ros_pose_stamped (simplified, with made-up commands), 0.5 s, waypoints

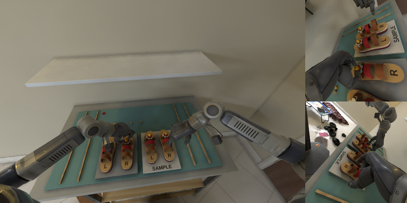R 399 -100 139, 0 0 -100, -17 99 0, 43, tips 15 7 125, 15 87 125, 7 43 74, -10 40 66, -22 39 59. L 431 162 88, 0 1 -100, -65 76 0, 7, tips 17 -31 106, 18 -62 107, 7 -44 64, -10 -40 58, -22 -40 52. Base. Camera 116 5 669, 73 4 -68, 5 -100 0
right_pose: {position: {x: 0.3994, y: -0.1004, z: 0.1386}, orientation: {x: -0.084, y: 0.996, z: -0.001, w: 0.001}}
right_gripper: {position: 0.0428}
right_thumb: {thumb_x: 0.0148, thumb_y: 0.0072, thumb_z: 0.1247}
right_index: {index_x: 0.0148, index_y: 0.0865, index_z: 0.1254}
right_middle: {middle_x: 0.0066, middle_y: 0.0435, middle_z: 0.0738}
right_ring: {ring_x: -0.0100, ring_y: 0.0403, ring_z: 0.0662}
right_little: {little_x: -0.0217, little_y: 0.0386, little_z: 0.0590}
left_pose: {position: {x: 0.4306, y: 0.1616, z: 0.0878}, orientation: {x: -0.349, y: 0.937, z: 0.003, w: 0.001}}
left_gripper: {position: 0.0067}
left_thumb: {thumb_x: 0.0174, thumb_y: -0.0315, thumb_z: 0.1059}
left_index: {index_x: 0.0181, index_y: -0.0624, index_z: 0.1073}
left_middle: {middle_x: 0.0066, middle_y: -0.0439, middle_z: 0.0641}
left_ring: {ring_x: -0.0098, ring_y: -0.0402, ring_z: 0.0577}
left_little: {little_x: -0.0219, little_y: -0.0400, little_z: 0.0524}
base: {forward: 0.0000, left: 0.0000, turn_left: 0.000}

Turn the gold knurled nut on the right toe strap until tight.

right_pose: {position: {x: 0.3994, y: -0.1004, z: 0.1386}, orientation: {x: -0.084, y: 0.996, z: -0.002, w: 0.001}}
right_gripper: {position: 0.0427}
right_thumb: {thumb_x: 0.0147, thumb_y: 0.0066, thumb_z: 0.1247}
right_middle: {middle_x: 0.0066, middle_y: 0.0435, middle_z: 0.0739}
right_ring: {ring_x: -0.0100, ring_y: 0.0402, ring_z: 0.0663}
right_little: {little_x: -0.0214, little_y: 0.0387, little_z: 0.0591}
left_pose: {position: {x: 0.4306, y: 0.1621, z: 0.0883}, orientation: {x: -0.490, y: 0.872, z: 0.001, w: 0.000}}
left_gripper: {position: 0.0030}
left_thumb: {thumb_x: 0.0178, thumb_y: -0.0348, thumb_z: 0.1056}
left_index: {index_x: 0.0186, index_y: -0.0595, index_z: 0.1064}
left_middle: {middle_x: 0.0066, middle_y: -0.0438, middle_z: 0.0728}
left_ring: {ring_x: -0.0098, ring_y: -0.0401, ring_z: 0.0644}
left_little: {little_x: -0.0209, little_y: -0.0390, little_z: 0.0594}
base: {forward: 0.0000, left: 0.0001, turn_left: 0.000}
